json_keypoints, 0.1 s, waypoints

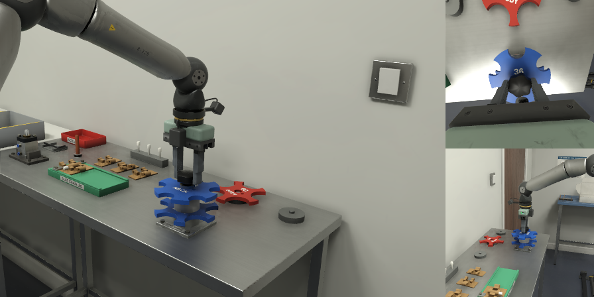R 581 -2 120, 0 0 -100, -1 -100 0, 46. Base. Camera -113 -629 465, 76 58 -29, 62 -79 4
{"arm": {"points": [581.0, -2.1, 240.2, 581.2, 31.1, 120.2, 580.7, -35.4, 120.3]}, "base": [0.0, 0.0, 0.000]}

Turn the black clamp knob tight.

{"arm": {"points": [580.8, -1.7, 240.4, 580.7, 37.0, 120.4, 580.9, -40.5, 120.4]}, "base": [0.0, 0.6, 0.000]}
